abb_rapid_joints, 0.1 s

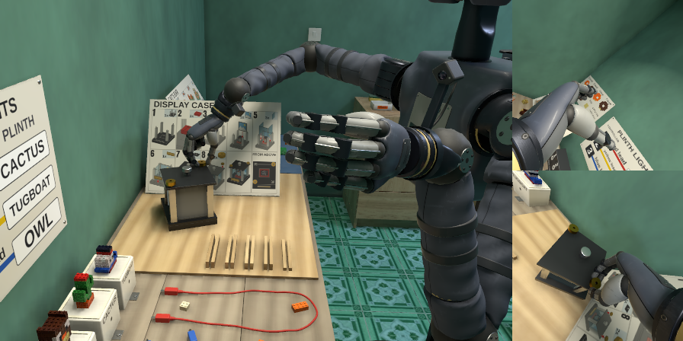R joints 101 68 -112 104 66 -47 43, 571 -343 152, -1 0 -100, 100 7 -1, 18, tips 15 31 124, 24 63 125, 7 65 125, -10 42 56, -22 42 51. L joints 24 19 16 140 -1 -64 95, 516 363 481, 95 -28 14, -25 -95 -21, 96, tips 15 12 123, 21 -106 124, 4 -106 125, -13 -107 122, -28 -104 102. Torso joints 698. Base. Camera 643 765 608, -19 -90 -40, -98 19 3
T_ROB_R: MoveAbsJ [100.5,68.0,-112.0,104.1,66.1,-47.5,43.4], vmax, fine, tool0;
T_ROB_R: g_MoveTo 17.8;
T_ROB_R: Set_thumb [15.0,30.9,124.0];
T_ROB_R: Set_index [23.7,63.0,124.7];
T_ROB_R: Set_middle [6.6,64.5,125.1];
T_ROB_R: Set_ring [-10.4,42.2,56.1];
T_ROB_R: Set_little [-22.0,42.2,51.0];
T_ROB_L: MoveAbsJ [23.8,18.7,16.3,139.8,-0.6,-64.1,95.1], vmax, fine, tool0;
T_ROB_L: g_MoveTo 96.0;
T_ROB_L: Set_thumb [15.0,12.0,123.1];
T_ROB_L: Set_index [21.1,-105.7,124.2];
T_ROB_L: Set_middle [4.0,-106.2,125.3];
T_ROB_L: Set_ring [-12.6,-106.9,121.5];
T_ROB_L: Set_little [-28.2,-104.4,102.2];
Set_torso [697.7];
Set_base [0.0,0.0,0.0];

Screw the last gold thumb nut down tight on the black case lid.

T_ROB_R: MoveAbsJ [98.8,63.9,-109.9,106.8,54.3,-62.8,73.9], vmax, fine, tool0;
T_ROB_R: g_MoveTo 3.4;
T_ROB_R: Set_thumb [15.9,41.4,121.3];
T_ROB_R: Set_index [23.1,58.9,123.5];
T_ROB_R: Set_middle [6.2,58.1,122.7];
T_ROB_R: Set_ring [-10.6,42.4,55.9];
T_ROB_R: Set_little [-21.5,41.8,51.2];
